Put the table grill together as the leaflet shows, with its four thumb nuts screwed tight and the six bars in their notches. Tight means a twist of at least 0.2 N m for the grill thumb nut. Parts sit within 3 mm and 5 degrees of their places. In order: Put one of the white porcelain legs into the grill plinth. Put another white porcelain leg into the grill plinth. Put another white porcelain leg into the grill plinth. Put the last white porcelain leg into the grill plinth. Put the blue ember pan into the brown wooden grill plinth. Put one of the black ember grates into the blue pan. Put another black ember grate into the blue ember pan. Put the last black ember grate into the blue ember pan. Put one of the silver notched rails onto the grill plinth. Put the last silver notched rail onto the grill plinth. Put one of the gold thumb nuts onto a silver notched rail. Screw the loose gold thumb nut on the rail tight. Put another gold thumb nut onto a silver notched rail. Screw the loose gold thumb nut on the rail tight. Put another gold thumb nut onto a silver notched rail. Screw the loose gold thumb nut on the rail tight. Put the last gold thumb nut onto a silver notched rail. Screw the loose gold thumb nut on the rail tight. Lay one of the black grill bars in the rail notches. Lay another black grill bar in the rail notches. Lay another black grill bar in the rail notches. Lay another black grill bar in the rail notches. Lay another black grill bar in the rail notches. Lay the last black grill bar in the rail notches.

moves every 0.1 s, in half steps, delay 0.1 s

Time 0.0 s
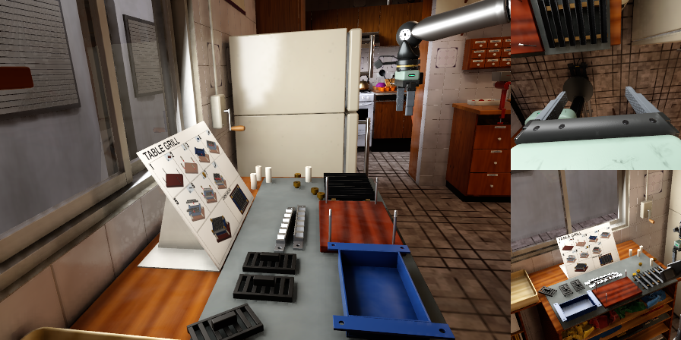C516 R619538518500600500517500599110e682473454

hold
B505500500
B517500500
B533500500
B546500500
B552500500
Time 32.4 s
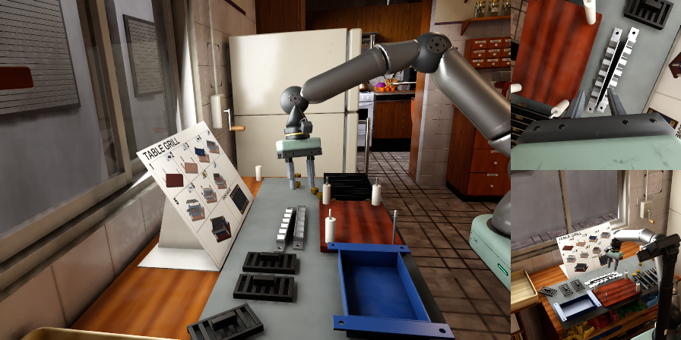C516 R528577461504597478403498474042e612494473

R470512608529488508500
R470512606529488508500
R472510608528490510500
R470510608528488512500
R470508608526488512500
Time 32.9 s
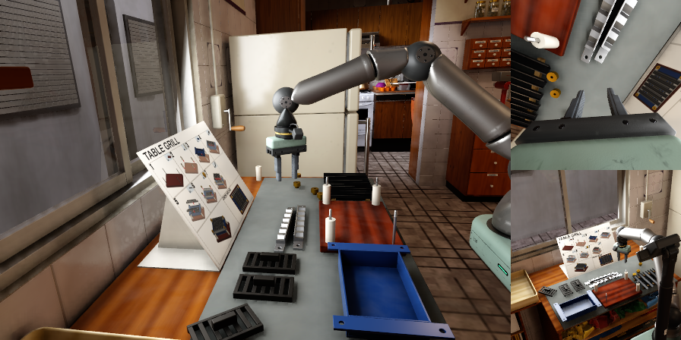C516 R520580492497600504407499463042e608499476

R468510608526488514500
R468510608527488516500
R468508606528488514500
R468508606526488514500
R468508608525488516500
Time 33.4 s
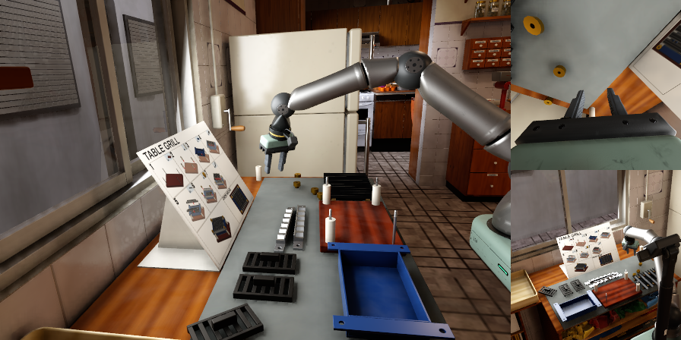C516 R511582521484595527412499452042e606505481

R470506608527488516500
R469506604526488514500
R472506588522490513500
R479504565516492510500
R487502538511496507500
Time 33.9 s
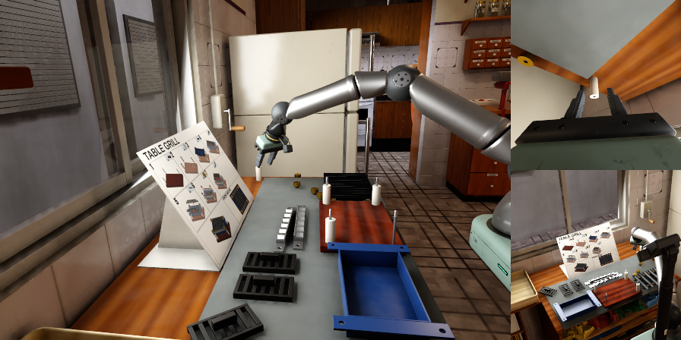C516 R504584548469584545418500443042e603513487

hold
hold
R500498500
hold
R500500500
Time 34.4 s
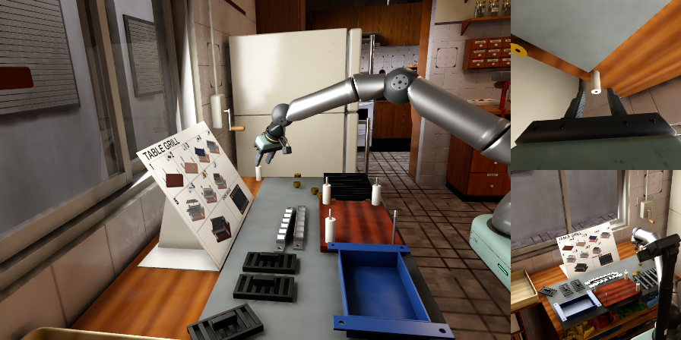C516 R503584552467582547418500442042e602515488

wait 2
R494512507
R489524514
R485536519
R485538523
R487534520
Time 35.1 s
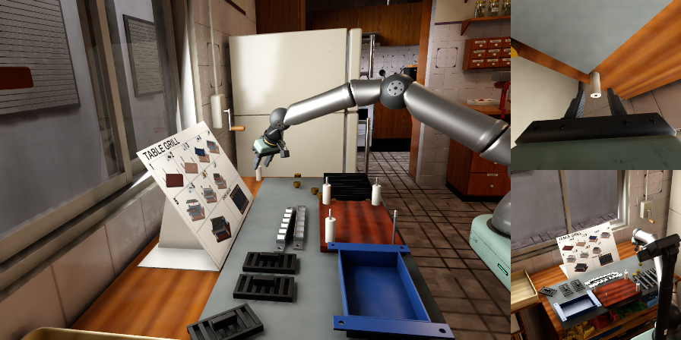C516 R501589554467582547418500442042e600520490

R491524512
R494508507
hold
hold
hold
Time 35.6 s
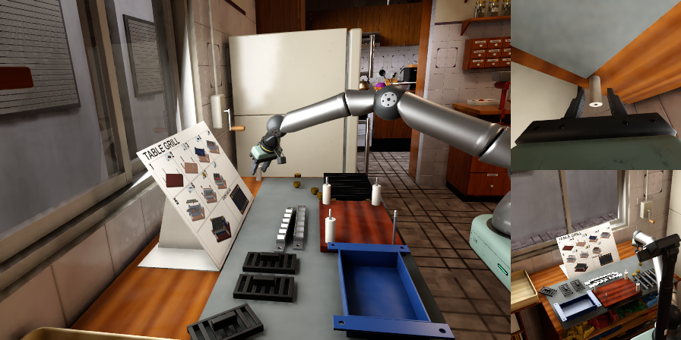C516 R498594558467582547418500442042e597527492

R500500500500500500473
hold
hold
hold
R500498500
R500484500500500500492
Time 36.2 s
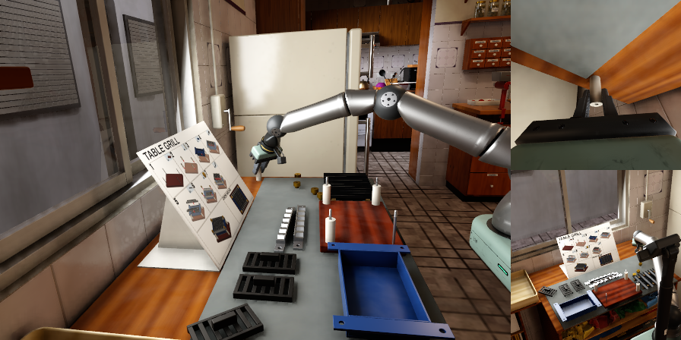C516 R498594557467582547418500442021e597527492

R500466500
R500452500
R500452500
R502470500
R502490500
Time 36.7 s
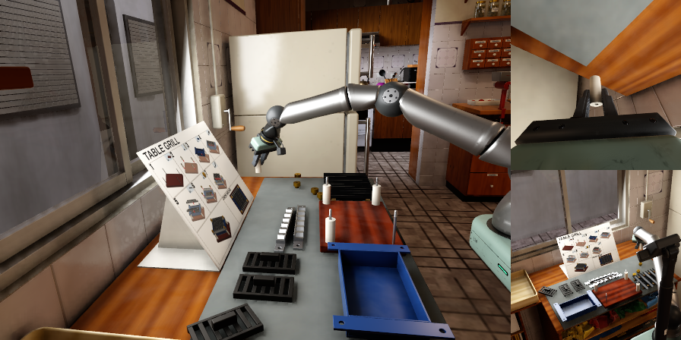C516 R498585557467582547418500442021e598524491

hold
hold
R508498483491504496500
R518496465480508489500
R531492441467514480500
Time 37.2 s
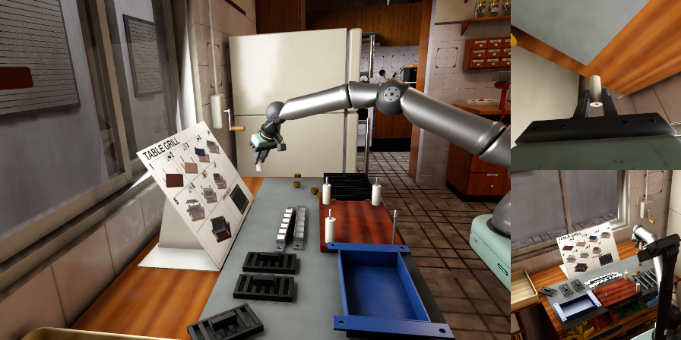C516 R500584555470585543417499444021e599523491

R542492421457520474500
R547488406450528475500
R551484399452536477500
R552482397463546484500
R552480397477556493500
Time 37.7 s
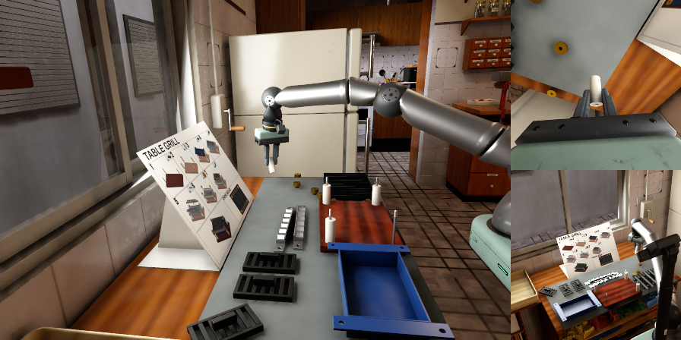C516 R512580532495599510405499468021e597524489

R551480399486564497500e554408479
R551480399490568498500
R549480400492568498500
R549478400496566499500
R548480402498566500500
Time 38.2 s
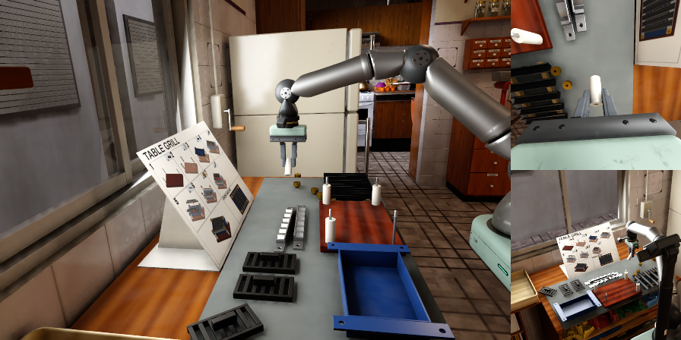C516 R525575504499600500404499529020e610501481

R548480402500566500500
R548478402500566498500
R548478404498566498500
R547480406498568500500
R546480404500566500500
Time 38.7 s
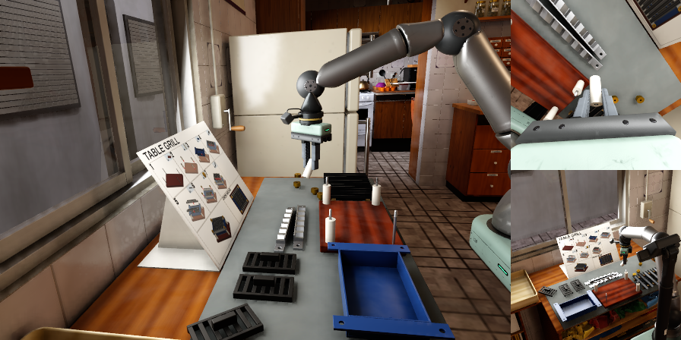C516 R539569477500600500441500581020e623484464

R548480404500566500500
R548480404498566498500
R548478404499566496500
R548480404499566494500
R550480403497566493500
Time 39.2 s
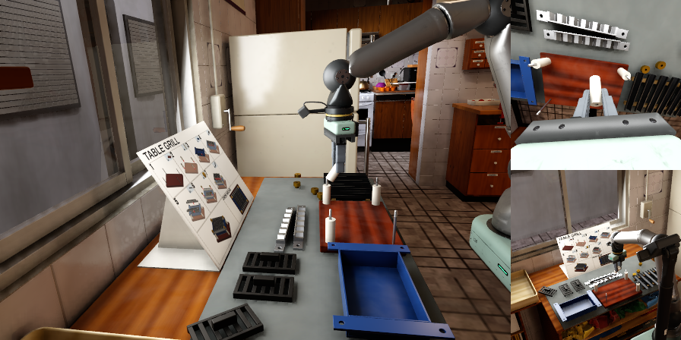C516 R552563450501600500501500600020e635475448

R550480405496564489500
R551478401489556475500
R553478401481546465500
R552480405473536455500
R549480410470526452500
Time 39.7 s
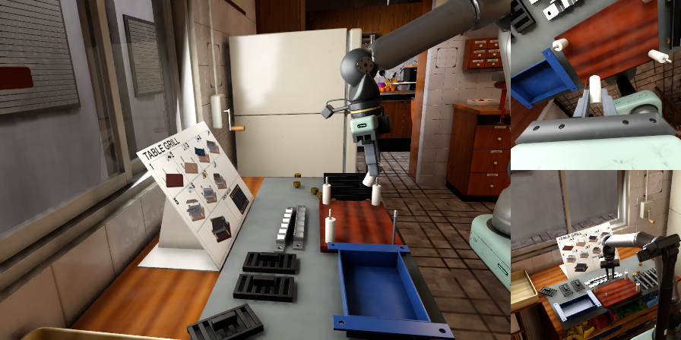C516 R567558423520597486552501586020e641473442

R536484428472518459500
R528492447478514469500
R518514467486508480500
R507530485492504490500
R501522496
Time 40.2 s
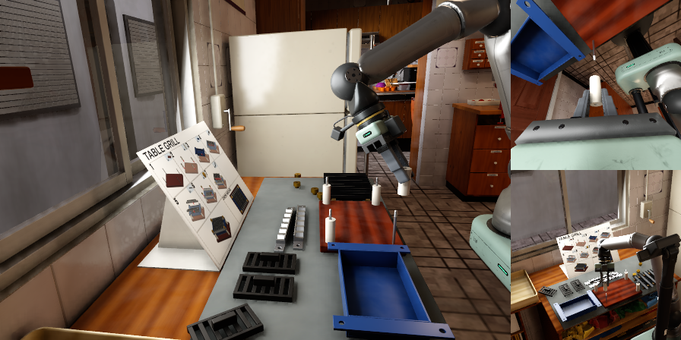C516 R575557407544583464563500577020e633476442

hold
hold
hold
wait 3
R494516509
R488530516
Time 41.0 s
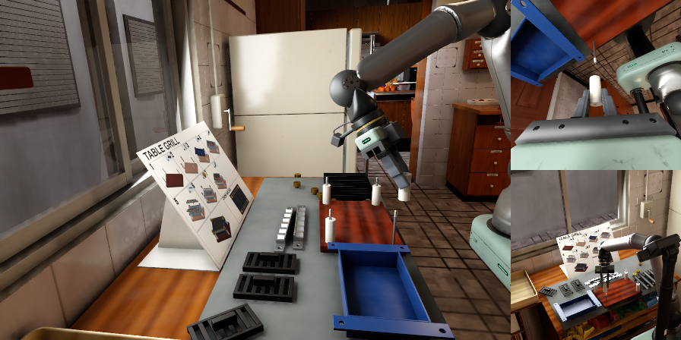C516 R575560407544582463564500577020e631476443

R488532516
R493528511
R497528505
R498532502
R500546500
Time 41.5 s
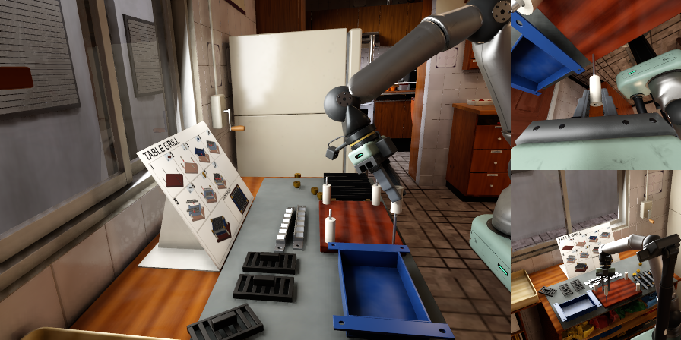C516 R573568410544582463564500577020e626478444

R500560500e473514512
R500566500
R500562500
R500546500
R500526500
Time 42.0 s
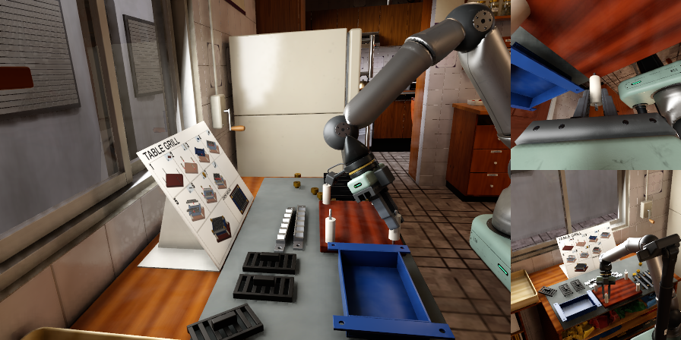C516 R573584410544582463564500577020e619483447

R500512500
hold
hold
R500502500500500500514
R500502500500500500509
hold
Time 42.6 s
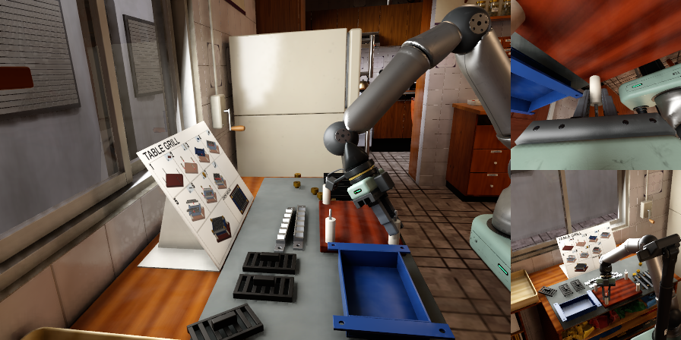C516 R573587410544582463564500577032e617484447

hold
R495490503
R488476510
R485456513
R490434510
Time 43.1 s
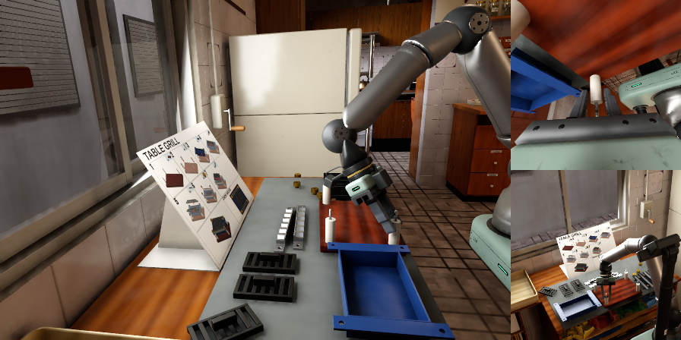C516 R572584411544582463564500577029e618483447

R495422503
R497418497502502502500
R498436491505510503500
R498468483509518504500
R494500470514530509500
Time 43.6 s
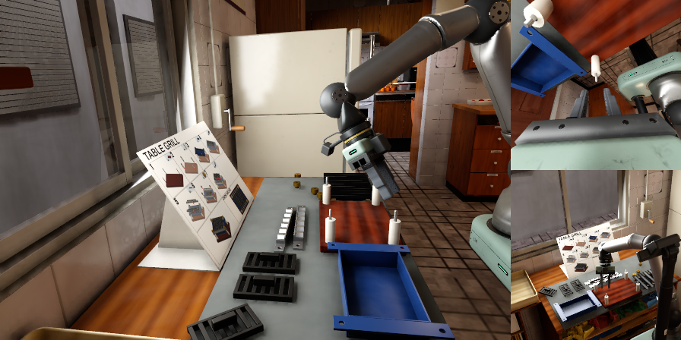C516 R570565412542583464566500575029e627478445

R491524457519542515500
R490538451525552518500
R489546446531558517500
R490548444533560516500
R492546445534562512500
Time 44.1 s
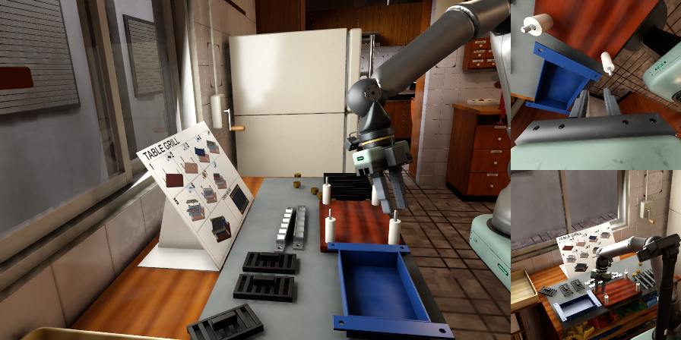C516 R568572400516594470591497540029e636474438

R493542449533560507500
R496538454532552505500
R498530465524540503500
R499520477516528502500
R499510487510518502500
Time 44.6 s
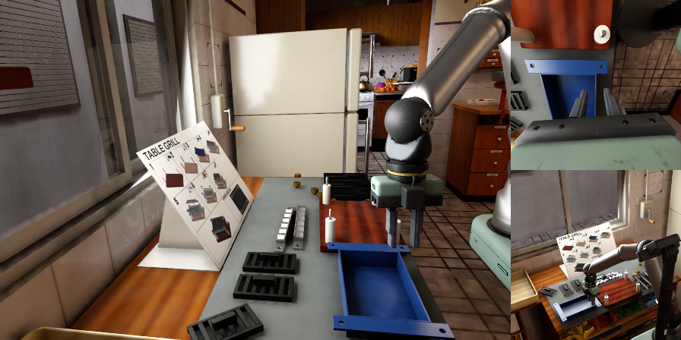C516 R566583387501600496600499490029e632476428

R499504494
hold
hold
hold
hold
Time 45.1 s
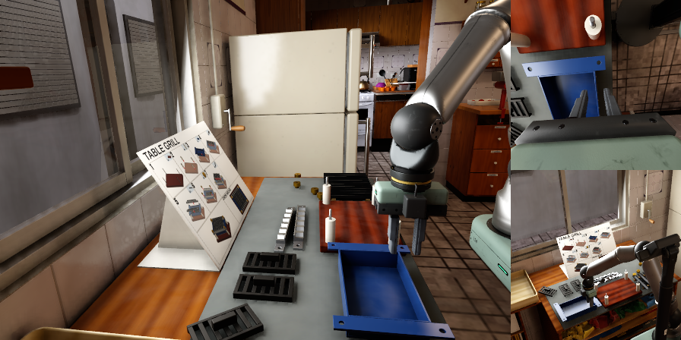C516 R566584385500600500598500483029e631477425

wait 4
R498502481500500500496
R494506462
R490512443
R490518436
R492536451500498500500
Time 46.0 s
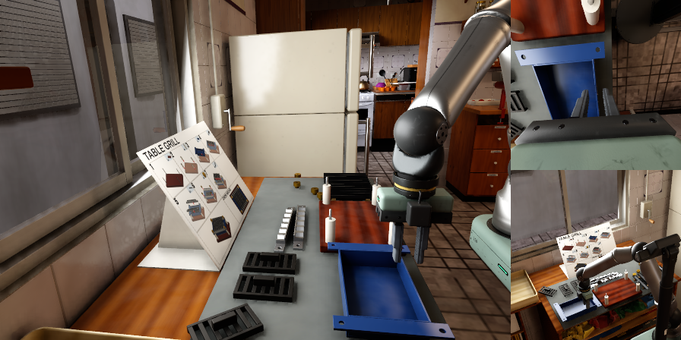C516 R564585378500600500598500483025e628479422

R495550476
R498546491
R500534498
R500518500
R500506500
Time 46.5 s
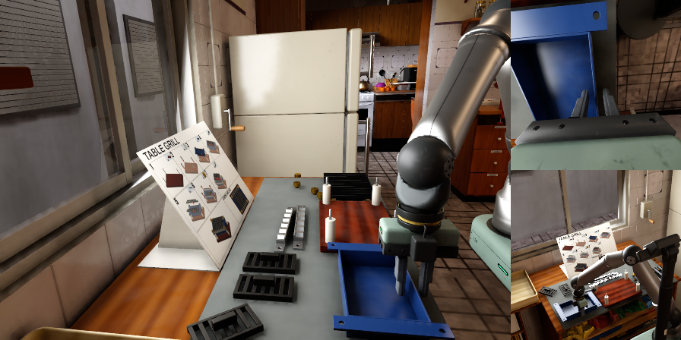C516 R563596371500600500599500483025e621484416

hold
hold
R500500500500500500474
hold
hold
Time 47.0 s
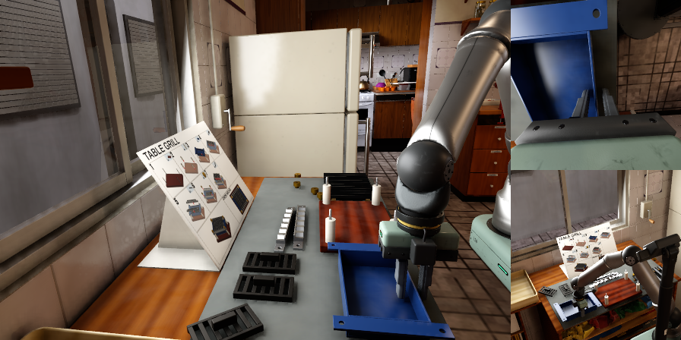C516 R563597371500600500599500483008e620484416

hold
R500496500
R500482500
R500462500
R498438500
R498420500
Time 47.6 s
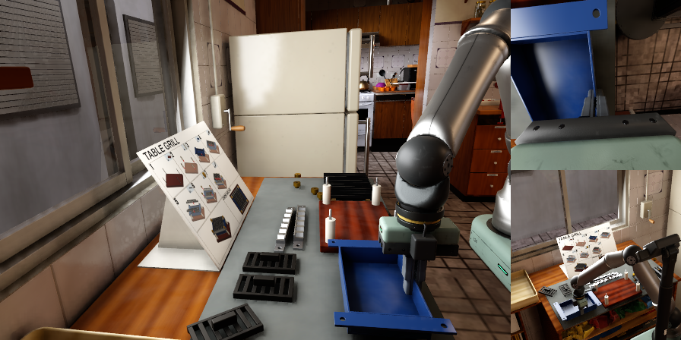C516 R564593371501600500599499483003e622483417

R500424502
R500440502
R498468500
R498488500
hold
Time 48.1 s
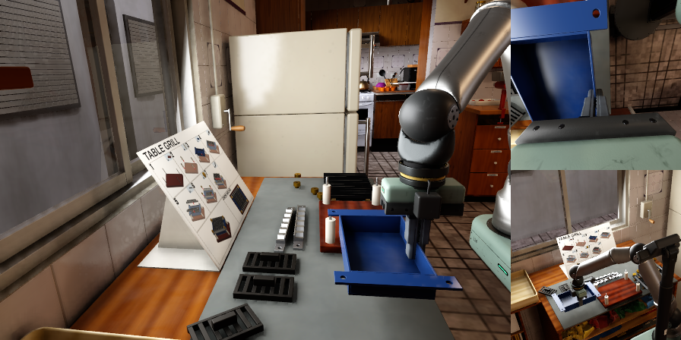C516 R563577371500600500599500483003e628479420

hold
R500478500
R501458506
R505446526
R506446546
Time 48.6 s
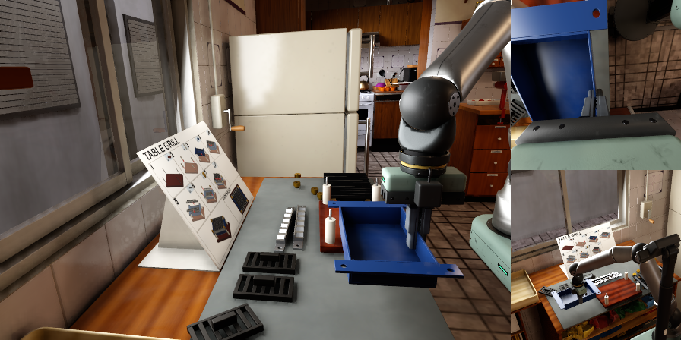C516 R564572372501600500599499484003e630478421

R509460572
R513480591
R515490598
R513492597
R513494597
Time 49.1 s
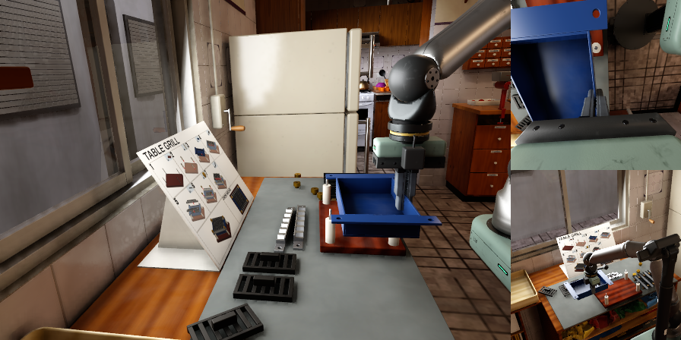C516 R567565394500600500599499484003e642473430

R515494600
R515496598
R513502591
R509522572
R506542548
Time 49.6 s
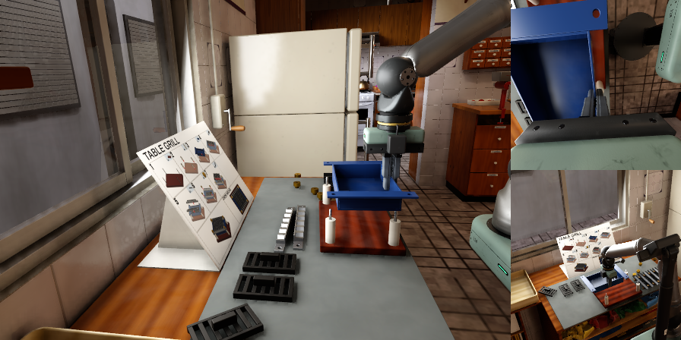C516 R571566421500600500599500483003e652470436

R503546523
R502536509
R500518502
hold
hold
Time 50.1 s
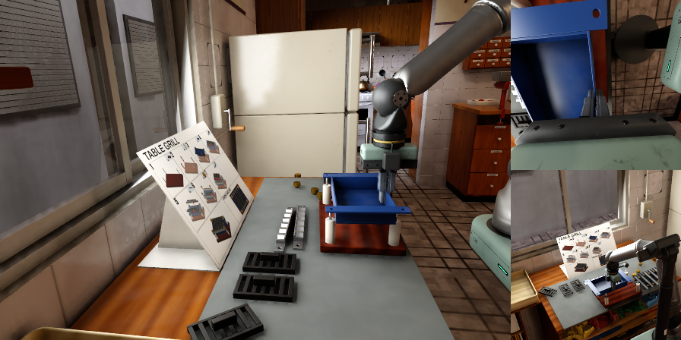C516 R571575425501600500599499483003e648471436

hold
R500498500
hold
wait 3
R503496515
R505498534
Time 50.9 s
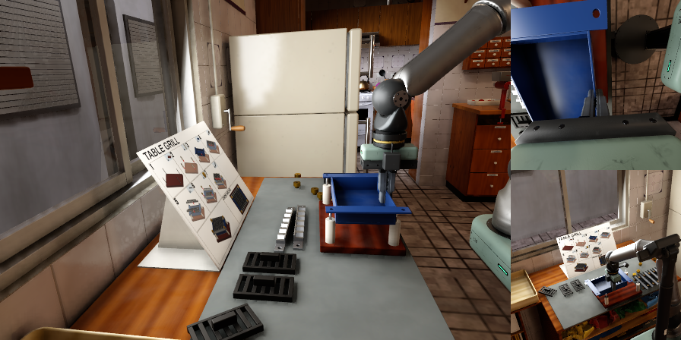C516 R571575426501600500599499484003e648471436

R508500547501502504500
R509502551
R508506547502500502500
R504514536
R502518519
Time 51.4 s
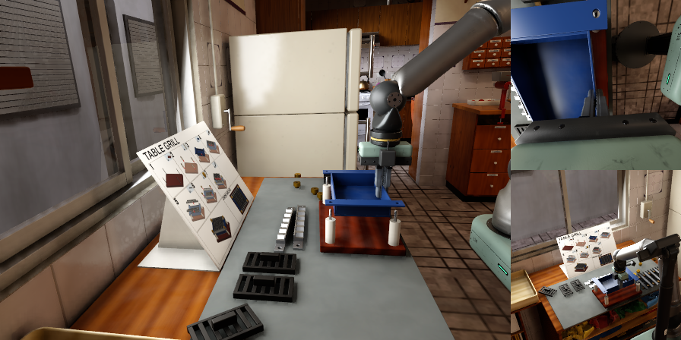C516 R574577438500600500599500483003e651471438

R501522506
R500522500
R500518498
R500514498
R500514500
